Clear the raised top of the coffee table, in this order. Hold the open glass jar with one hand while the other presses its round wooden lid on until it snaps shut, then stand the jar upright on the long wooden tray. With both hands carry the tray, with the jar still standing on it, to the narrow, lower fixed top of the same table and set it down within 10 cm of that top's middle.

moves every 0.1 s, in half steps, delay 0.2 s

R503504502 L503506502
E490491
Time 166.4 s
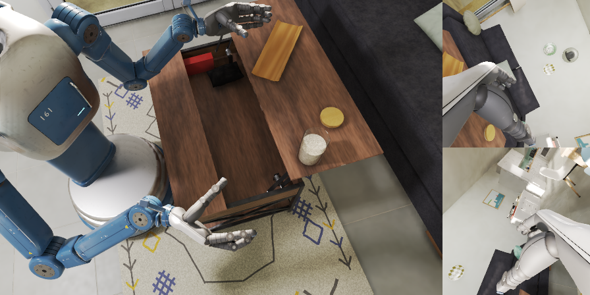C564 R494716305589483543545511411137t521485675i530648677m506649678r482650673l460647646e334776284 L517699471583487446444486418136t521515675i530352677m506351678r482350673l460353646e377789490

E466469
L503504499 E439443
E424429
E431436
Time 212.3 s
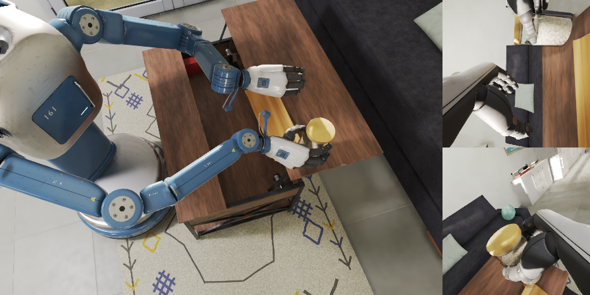C564 R566753378568546557565500424092t520515677i528630680m504627678r483624673l462627655e412720309 L543741435552558563416519551098t522497677i530378678m506377678r482379672l460369653e446748509

L480500518565540493500t500489500i500511500m500510500r500510500l500510500
Rr500499500 L475512521564540495500t500490500i500511500m500510500r500510500l500510499
L470522525564540495500t500490500i500506500m500510500r500504500l500510500
L468534528564538497500t500490500i500505500m500505500r500504500l500510500
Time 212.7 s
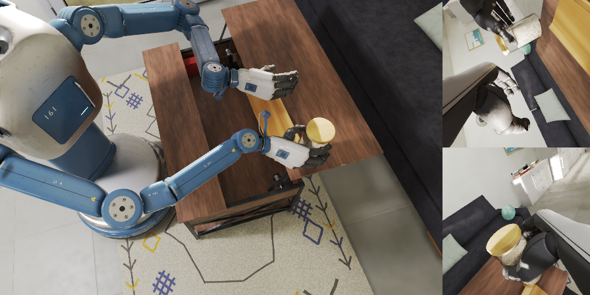C564 R566753379568546557565500424092t520515677i528630680m504627678r483625673l462627655e412720309 L541736437571527564433498575074t521485677i530390678m506390678r482391672l461380656e444732526

R500500502 L463544533564536497500t500489500i500504500m500504500r500503500l500505500
R491500514500498498500r500501500 L458554536564536499500t500499500i500502500l500505500
R479502531500496498500 L455560542563536501500t501491498i500507499m500505499l500504500
R470502545502496498500e494506489 L450568547563536503500t500498500i500501500m500501500l500502500
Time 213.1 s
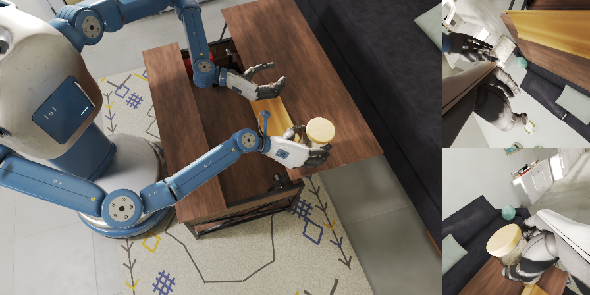C564 R566753379568546557565500424092t520515677i528630680m504627678r483624673l462627655e412720309 L534739442589493544457459580049t521471677i530400678m506400678r482399672l461394655e439711542

R467502552502494498500e496504491 L445576552561536502500t500498500i500501500l500502500
R464504554m502482498r500499500e495506493 L437584557560534504500t500492499i500503500m500501500
R464504554502494500500e495510495 L434586562558534504500t500499500i500498500m500499500
R464504554502492498500e495510493 L429590567558534506500i500498500
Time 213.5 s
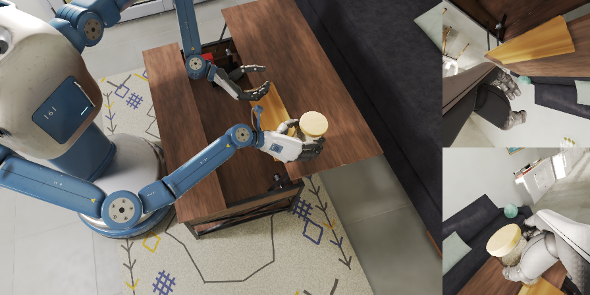C564 R560753387567545560567500426092t520515677i528630680m504627678r483625673l462627655e411722309 L524751450597479512476426562042t522467676i530404678m506403678r482401672l461397655e435688551

R464502554502492498500e497508495 L426590573556532507500
R465502554502492498500e496510497 L424586570551530508500
R464504556502492498500t504525497r500501500e496510499 L427578567545528509500
R465504554e496510501 L435566556535522509500
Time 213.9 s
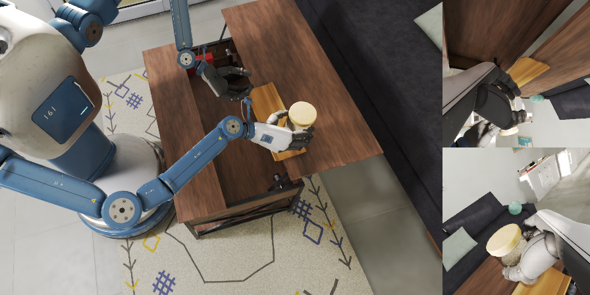C564 R552754398565544563570500428092t520515677i528630680m504627678r483624673l462627655e410725310 L508769461596484479490405531041t522465676i530402678m506402678r482401672l461398655e434671552

R465502554500494498500e498508502 L450550545527516508500
R464502556502492498500e497510504 L467534530517510506500
R464504556502492498500r500499500e497508504 L482524519511506504500
R464502556502492498500e497508505 L497528504
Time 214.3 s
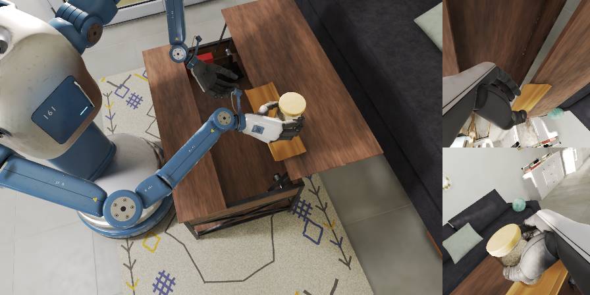C564 R544754410563543565572500431092t520515677i528630680m504627678r483625673l462627655e409729312 L494783472591497459499400505042t522465676i530402678m506402678r482401672l461398655e435663550

R467502552502494498500e499506506 L508538489
R473502543502494500500 L514548480
R479504532t505525497r500501500 L515552478
R488502518 L514546480
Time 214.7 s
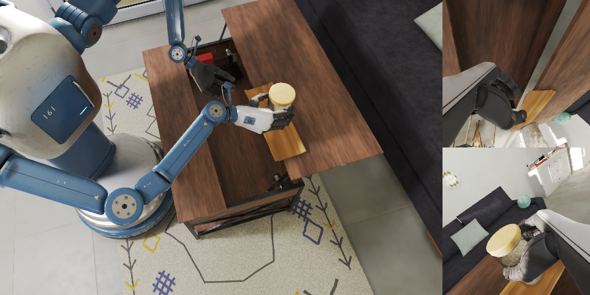C564 R536755421560541569576500434092t520515677i528630680m504627678r483624673l462627655e408732315 L492788473590500457500400500042t522465676i530402678m506402678r482401672l461398655e435666551

R496500507500498498500 L511536486
R502498500 L507522493
hold
Rr500499500
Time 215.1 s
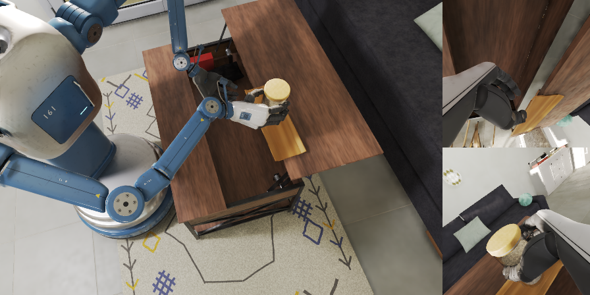C564 R533755426559541570577500436092t520515677i528630680m504627678r483625673l462627655e408733316 L495797469590500457500400500042t522465676i530402678m506402678r482401672l461398655e433679552

hold
hold
hold
Rt505525497r500501500 L502504500
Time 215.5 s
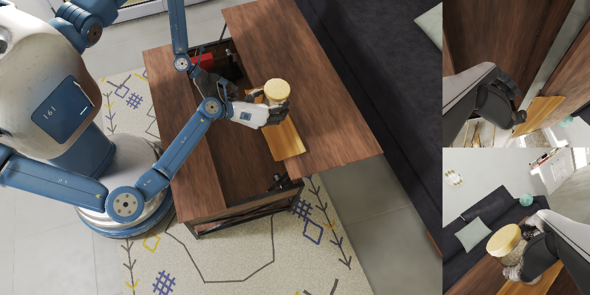C564 R533755426558541570577500436092t520515677i528630680m504627678r483624673l462627655e408733316 L495798469590500457500400500042t522465676i530402678m506402678r482401672l461398655e433680552

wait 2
R502514502
R504528503r500499500e496506499
R504540501e496510501
R504536501e494510499
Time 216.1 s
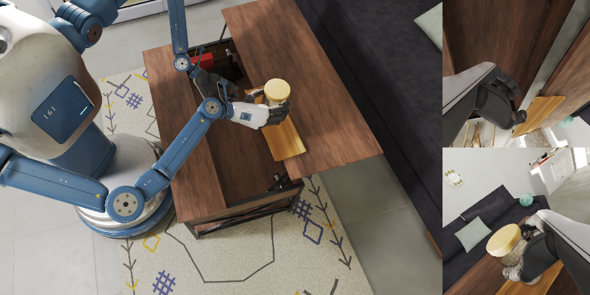C564 R533757426558541570577500436092t520515677i528630680m504627678r483625673l462627655e408734316 L495798469590500457500400500042t522465676i530402678m506402678r482401672l461398655e433680552

R502530500e494510499
R502522500e495506497
R502514498r500501500e497504495
R500514498e499502494
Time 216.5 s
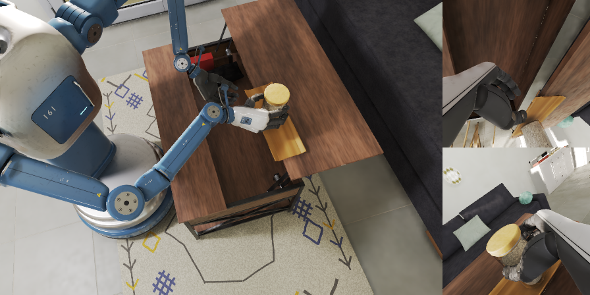C564 R534764426558541570577500436092t520515677i528630680m504627678r483624673l462627655e406737318 L495798469590500457501400500042t522465676i530402678m506402678r482401672l461398655e433680552

R500508500
hold
hold
Rr500499500
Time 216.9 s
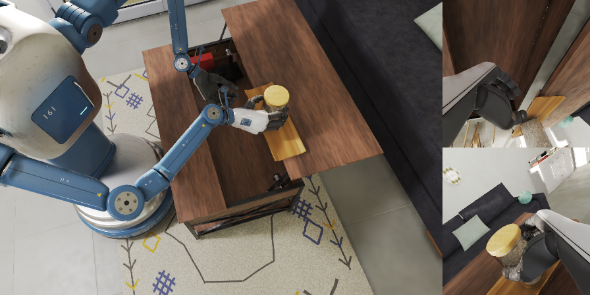C564 R534766426558541570577500436092t520515677i528630680m504627678r483625673l462627655e406738319 L495798469590500457501400500042t522465676i530402678m506402678r482401672l461398655e433680552

R502504500t503513499i500497500m501491499l500501500
Rt499500500i499500500m500499500r500501500l500501500
R502504500t500499500i500501500m500501500
Rr500502500
Rt502501500i500502500m500501500r500502500l500502499
Rm500502500r500502500
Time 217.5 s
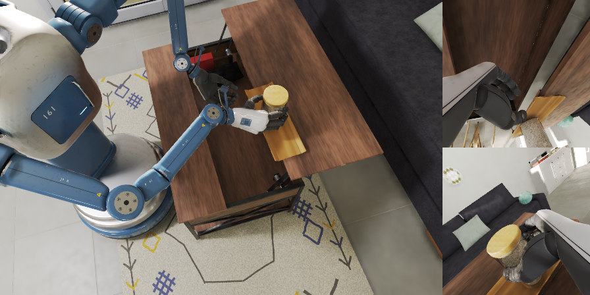C564 R534766426558541570577499436096t519512676i528630680m504628678r483625673l462627655e406738319 L495798469590500457500400500042t522465676i530402678m506402678r482401672l461398655e433680552

Rt501497500i500505500m500505500r500505500l499507498
Rt502490500i501511498m501508500r500509500l499509497
Rt502482500i502512498m501510500r500512500l499513495
Rt501479499i502510497m501511500r500512500l499513494
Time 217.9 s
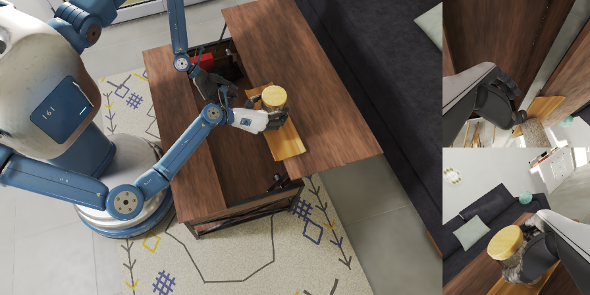C564 R534766426558541570577499436101t520510676i528634680m504630678r482628673l462626655e406738319 L495798469590500457500400500042t522465676i530402678m506402678r482401672l461398655e433680552

Rt500488499r500508500l499509496
Rt500497500i500503499m500503500
Rt500502501i500506498
hold
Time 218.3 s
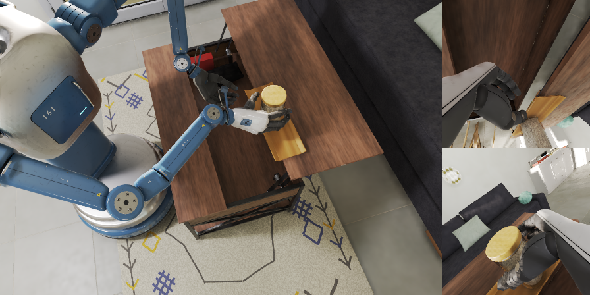C564 R534766426559541570577500436133t522489676i530644678m505642678r482642673l461639650e406738319 L495798469590500457501400500042t522465676i530402678m506402678r482401672l461398655e433680552

hold
hold
R497500493
R488494481
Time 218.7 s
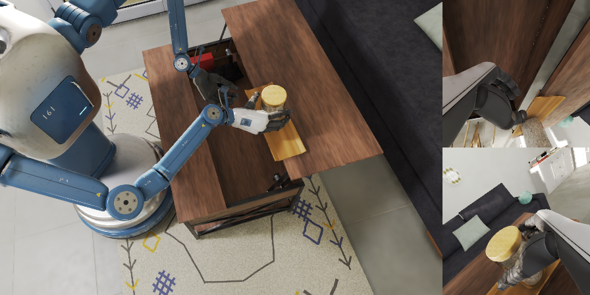C564 R534766426558541570577499436134t521490677i530645678m505643678r482644673l461643648e406738319 L495798469590500457500400500042t522465676i530402678m506402678r482401672l461398655e433680552

R476484467e489490443
R466478456e486486428
R461474451e481486421
R461476449i500503499e477486422
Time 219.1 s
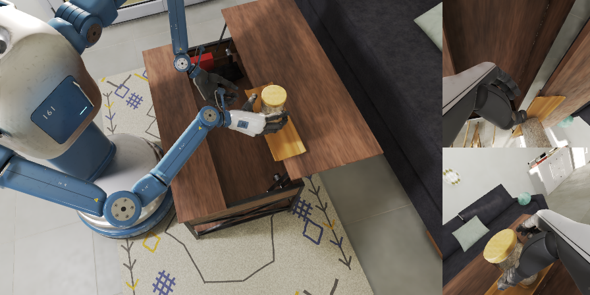C564 R530763421559541570577499436133t521490677i530645678m505643678r482644673l461643648e404738314 L495798469590500457500400500042t522465676i530402678m506402678r482401672l461398655e433680552

R466478454i500502499e479486430
R475484464i500501500e483486443
R486494479 L504506501500500500500
R498498491i500501500 L504504501
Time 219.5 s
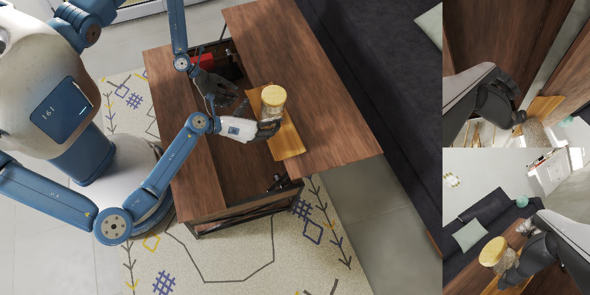C564 R521758411559541570577499436133t521490677i529644678m505643678r482644673l461643648e400736301 L495798469590500457500400500042t522465676i530402678m506402678r482401672l461398655e433680552

Ri500498500
hold
hold
R503506495505504505500t500502500m500496500r500498500l500497501
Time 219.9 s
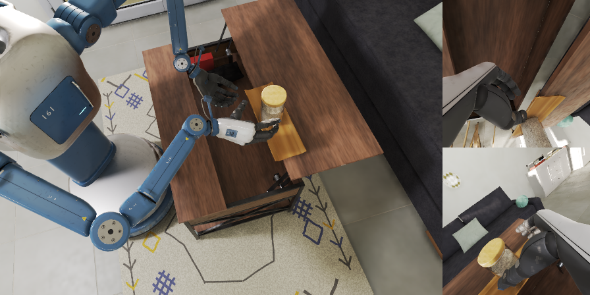C564 R520757410559541570577499436132t521490677i529643679m505643678r482644673l461643648e399736297 L495798469590500457500400500042t522465676i530402678m506402678r482401672l461398655e433680552

R503510486508510510500t500505500i501502498m500493500r500494500l500495503
R503516476513516515500t500508500i501499498m500490500r500491500l500493503
R504520472516520520500t500509499i500496498m500490500r500489500l500497502e491508494
R506522469516522522500t500510499i500494499m500489500r500489500l500496502e495506497
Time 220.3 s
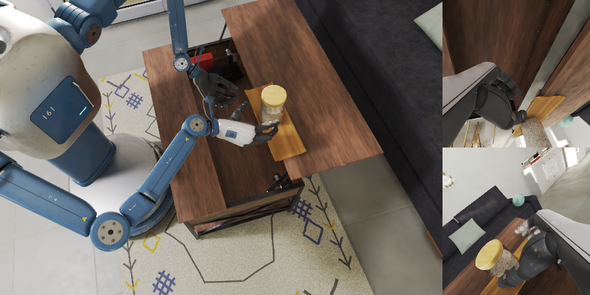C564 R520757407560541569574505433123t522494677i530638680m505638678r482639673l461639650e399737297 L495798469590500457500400500042t522465676i530402678m506402678r482401672l461398655e433680552

R506522469514524523500t500510500i500492500m500489500r500490500l500495502e500504502
R507524467513526525500t500510500i500491500m500489500r500490500l500493503e501502504
R507524467513526527500t500511500i500490500m500490500r500490500l500492503
R507526465512522531500t500511500i500490500m500490500r500489500l500491502
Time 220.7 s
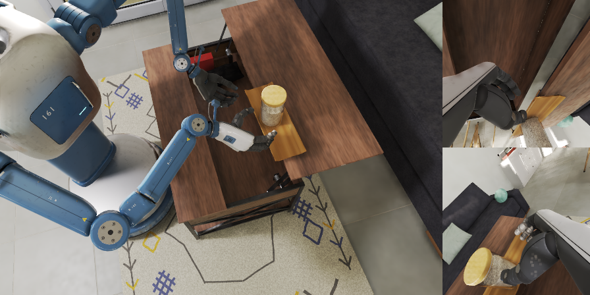C564 R521761400565542564559525423099t522506677i530630678m505624678r482626673l461632653e397739298 L495798469590500457500400500042t522465676i530402678m506402678r482401672l461398655e433680552

R510530463512520533500t500510500i500489500m500489500r500489500l500490501
R512530462512516533500t500510500i500489500m500489500r500489500l500490500e507488497
R510534461514512533500t500509500i500489500m500489500r500489500l500491499e504486489
R510536459518506532500t500509500i500489500m500490500r500489500l500490499e498490481
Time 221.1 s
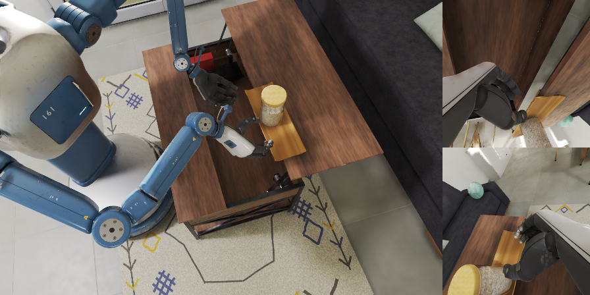C564 R521767392564550558539543419072t522520677i530616678m505610678r483612673l461620656e398740301 L495798469590500457500400500042t522465676i530402678m506402678r482401672l461398655e433680552

R510538459522500531500t500509500i500489500m500495500r500495500l500490500e493494476
R510538461525496528500t500499500i500499500m500499500r500496500l500490500
R510538463527494526500t500505499i500496499m500497499
R510540463530492524500t500499500i500498500m500498500l500499500
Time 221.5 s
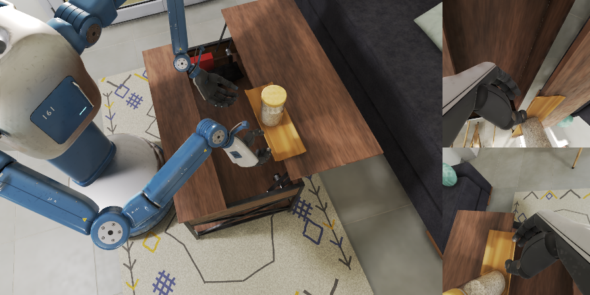C564 R522773385556555562526560424051t522530677i530604678m505600678r483601673l461608655e398739300 L495798469590500457500400500042t522465676i530402678m506402678r482401672l461398655e433680552

R511540466531492521500t500504500i500495500l500499500
R509540467531492517500t500499500i500501500m500501500
R508540469534492515500t500511498i500496499m500498499l500499500
R508540469534492515500t500501500i500499500m500501500
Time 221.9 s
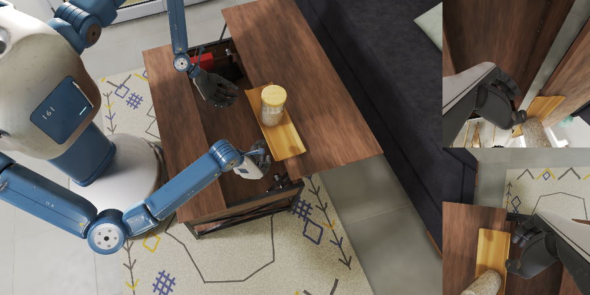C564 R523781378542547578517580443046t522532676i530600678m505598678r483599673l461602655e396741298 L495798469590500457500400500042t522465676i530402678m506402678r482401672l461398655e433680552

R508542471534492515500t500501500i500500501m500500501
R509548475532494513500t500506500i500497500m500498500
R508556479527496510500t500499501i500499500m501500500
R504558489515498505500t500499501m500501500e491514504
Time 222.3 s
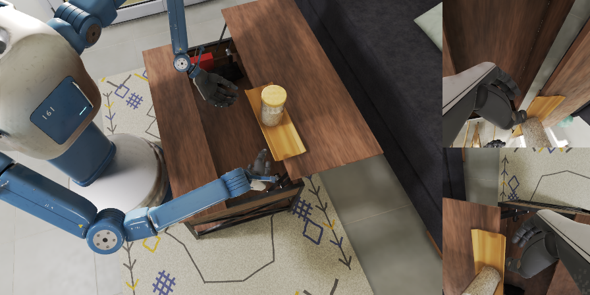C564 R524787373533530590510593465043t521535676i530599678m505598678r483599673l461602655e393745299 L495798469590500457500400500042t522465676i530402678m506402678r482401672l461398655e433680552

R503548495
R502530500
Rt500499500
hold
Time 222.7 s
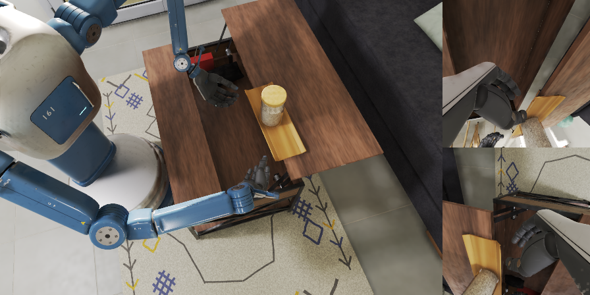C564 R524797371531521593508597476041t521536677i530598678m506598678r483599673l461602655e393748303 L495798469590500457500400500042t522465676i530402678m506402678r482401672l461398655e433680552

R504506499500500502500
R504506499
hold
hold
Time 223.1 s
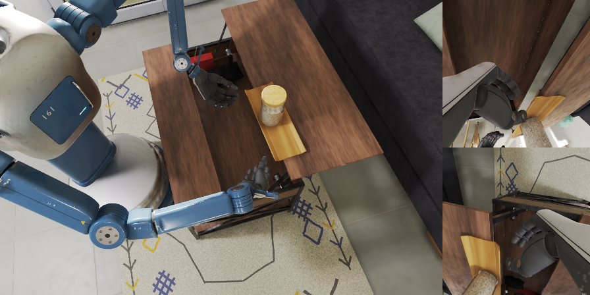C564 R524797371531521593507597475042t521535677i530598678m506598678r483599673l461602655e393748303 L495798469590500457500400500042t522465676i530402678m506402678r482401672l461398655e433680552

hold
R516508513 L521506498
R528510524e519482508 L538508495
R536512534e528468512 L552508494
R540510533e531462510 L552510494
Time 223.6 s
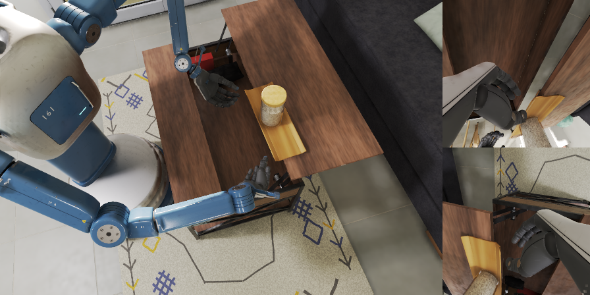C564 R525797373531521593507597475042t521535677i530598678m506598678r483599673l461602655e394748305 L497798468590500457500400500042t522465676i530402678m506402678r482401672l461398655e433680552

R538508532e532462515 L553506492
R537504530e530464514 L546506495
R532504525e526464511 L542502494
R526504522e523468509 L536502495
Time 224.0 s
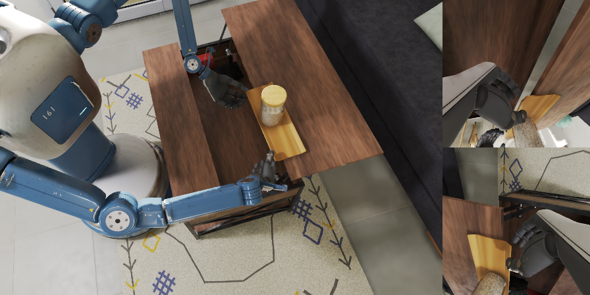C564 R532799379530521593507597476042t521535677i530598678m506598678r483599673l461602655e402740311 L507799467590500457500400500042t522465676i530402678m506402678r482401672l461398655e433684552

R518502512e511478498 L521502496
R509504504 L508504500
hold
hold
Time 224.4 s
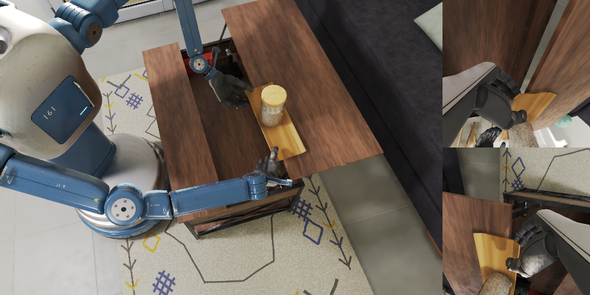C564 R536798383531521593507597476042t521535677i530598678m506598678r483599673l461602655e408734317 L513799466590500457500400500042t522465676i530402678m506402678r482401672l461398655e433685552

hold
hold
R506508501
R508508500 L504506501
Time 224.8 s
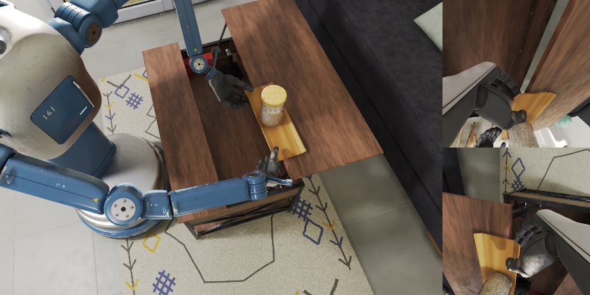C564 R536798383531521593507597475042t521535677i530598678m506598678r483599673l461602655e408734317 L513799466590500457500400500042t522465676i530402678m506402678r482401672l461398655e433685552

hold
hold
hold
Rt500503500i500499500m500498500r500498500l500498500 Lt500499500i500501500m500502500r500501500l500502500
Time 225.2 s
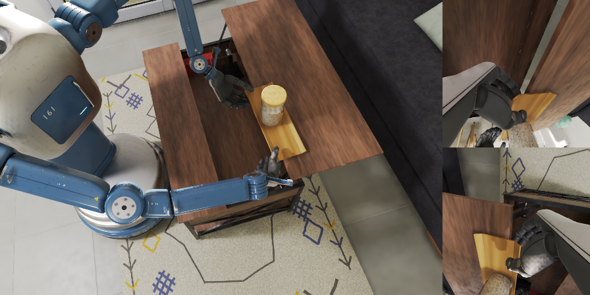C564 R537799383531521593507597475042t521535677i530598678m506598678r483599673l461602655e408733318 L513799466590500457500400500042t522465676i530402678m506402678r482401672l461398655e433686552

Rt500506500i500495500m500495500r500494500l500495500 Lt500496500i500504500m500505500r500504500l500505500
Rl500495500 Ll500505500
Rt500505500i500495500m500495500r500494500l500495500 Lt500496500i500505500m500505500r500504500l500505500
Rt500505500i500495500m500495500r500494500l500495500 Lt499497500i500505500m500505500r500504500l500505500
Ri500495500m500495500r500494500l500495500 Lt499497500i500505500m500505500r500504500l500506500
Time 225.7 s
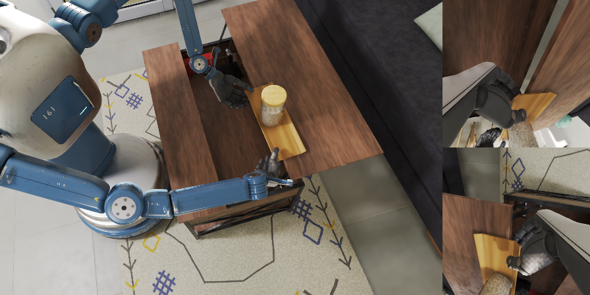C564 R537799383531521593507597475033t521540677i530594678m506594678r483594673l461598655e408733318 L513799466590500457500400500035t522462676i530405678m506406678r482404672l461402655e433686552

Rt500505500i500495500m500495500r500494500l500495500 Lt500497500i500505500m500505500r500504500l500506500
Rt500505500i500495500m500495500r500494500l500495500 Lt500496500i500505500m500505500r500504500l500506500
Rt500505500i500495500m500495500r500494500l500495500 Lt500496500i500505500m500505500r500504500l500506500
Rt500505500i500495500m500495500r500494500l500495500 Lt500496500i500505500m500505500r500504500l500506500
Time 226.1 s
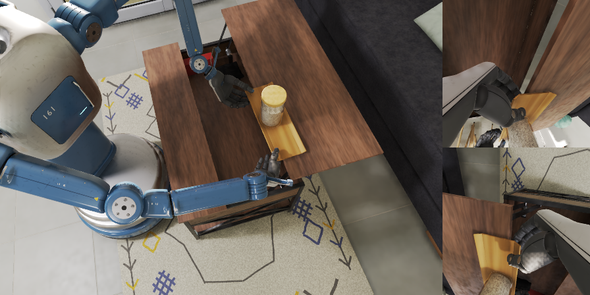C564 R537799383531521593507597475022t522545677i530588678m506588678r483587673l461592655e408733318 L513799466590500457500400500026t521459676i530411678m506412678r482409672l461409655e433686552

Rt500505500i500499500m500495500r500494500l500495500 Lt500496500i500501500m500505500r500504500l500506500
Rt500505500m500495500r500494500l500495500 Lt500496500m500500499r500504500l500506500
Rt500505500m500495500r500495499l501494500 Lt500496500m500499499r500504500l500506500
Rt499505500m500495500l501494500 Lt500496500r500504500
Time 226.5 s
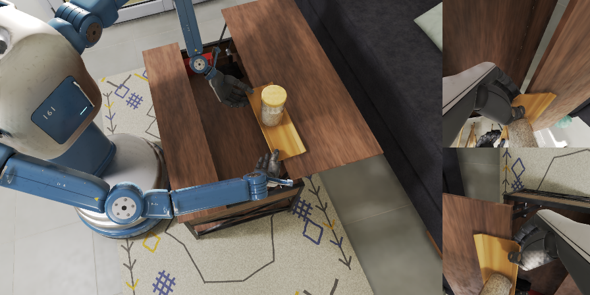C564 R537799383531521593507597475010t522552677i530584679m506581678r483578673l460584655e408733318 L513799466590500457500400500015t521453676i530415678m506418679r483414672l461418655e433686552

Rt499505500m500495500l500495500 Lt500496500r500504500
Rt500505498i500495499m500499499r500501500l500499500 Lt500496500r500504500
Rt501514494i500490497m500498498 Lt500496500r500504500
Rt503524490i499485495m501496497 Lt500496500r500504500
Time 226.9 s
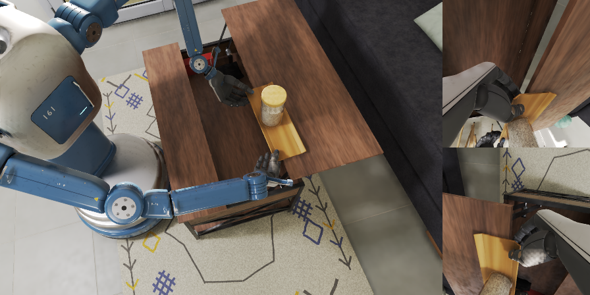C564 R537798383531521593507597475003t521556677i530585679m506575678r482574672l461577655e408733318 L513799466590500457500400500012t522448676i530414678m506416678r482419672l461423655e433685552

Rt502525489i499484494 Lt500496500r500504500
Rt501523490i499484494m500495497r500499500l500499500 Lt499496500r500504500
Rt500522491i499483494 Lt499500500i500502499r500497500l500495500
Lt500495498i500505499m500501500
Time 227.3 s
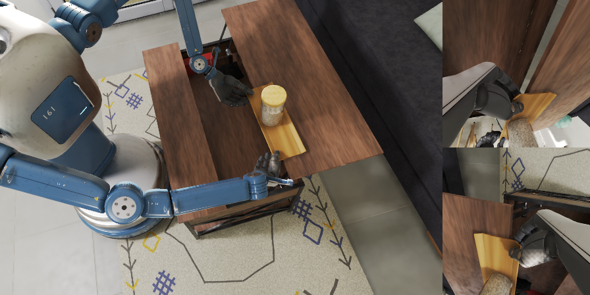C564 R537798383531521593507597475000t524560675i530584678m506575677r482575672l461578655e408733318 L513799466590500457500400500007t522443677i530414678m506416678r482424672l461423655e433686552

Rt499521491m501495498 Lt502486494i499510497m500504498
Lt503477490i499514495m500506497
L502504502i499514495m500506498
Li499514495
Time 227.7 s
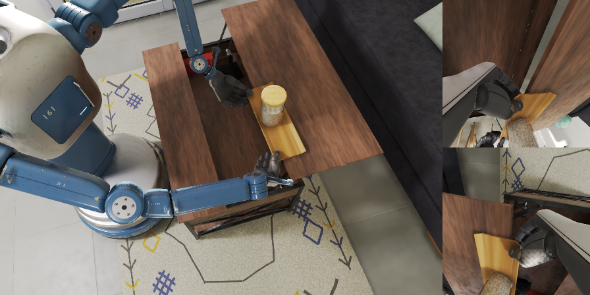C564 R537798383531522593507597475000t524560675i529583678m505574676r483574672l461577655e408733318 L513799466590500457500400500002t522439675i530416678m506417677r482421672l461418655e433686552

hold
Lm501505498
hold
Rt498521491
hold
R504504499 L502504500
R504496499500500498500 L502496500501500496500
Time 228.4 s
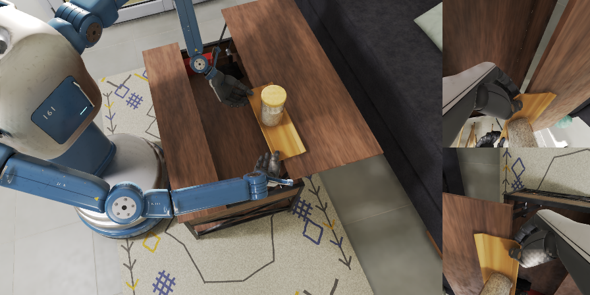C564 R537799383531521593507597475000t524560675i529583678m506574676r483574672l461577655e408733318 L513799466590501457501400500000t522438674i529416678m506418677r482421672l461418655e433685552

R502486498501500496500e489498455 L500486502
R502476498501500494500t497520492e488494449 L502476500501500494500
R502472498502500492500e490490451 L502472500502500492500t501482493i500516495
R502474498e492488458 L502474500502500492500
R502478500503500495500e495488464 L500480502
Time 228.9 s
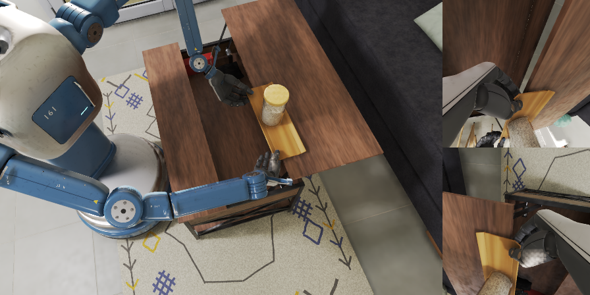C564 R537796383531521593509597475000t524560675i529584678m506574677r483574672l461577655e407733314 L513797466590500457499400499000t523437674i529415678m506417677r482421672l461418655e433683552

R502486498 L500490500499500494500
hold
hold
Rt496520492 Lt499484493i499518494m500507497
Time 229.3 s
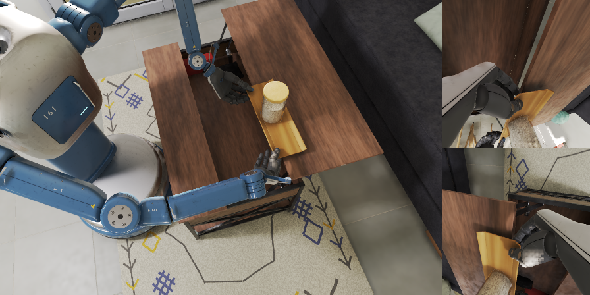C564 R537792383532519593511596476000t524560675i529584678m506574677r483574672l461577655e407731309 L513792466590498457497400498000t523437674i530414679m506417678r482421672l461418655e434679552

R504498499 L502500500
R493492496e493492462 L492494498
R481486494e483492443 L478488496
R464484495t495519491e473498431 L464484497
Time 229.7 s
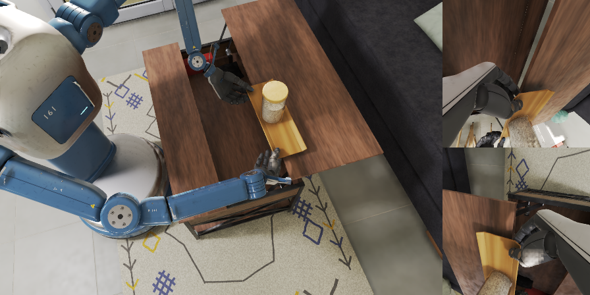C564 R537792383532519593511597477000t524560675i529584678m506574677r483574672l461577655e407731309 L513792466590497457496400498000t523437674i531414679m506417677r482421672l461418655e433680552

R454484497e468502428 L453484499
R442488504e462504425 L443488507
R432494513 L436494515
R424500521t494519492i500482493 L426500524
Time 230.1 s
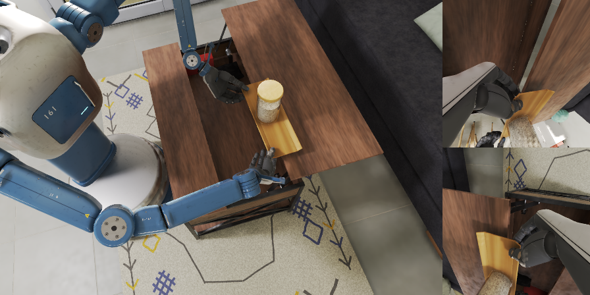C564 R530789382533519593511596476000t524560675i529584678m506574677r483574672l461577655e402731298 L506789465590498457496400498000t523437674i531414679m506417677r482421672l461418655e434675552

R416502524 L419502526
R407504526e449506430 L413506527
R403504525e448502432 L407506528
R401506525e447506438 L403510527
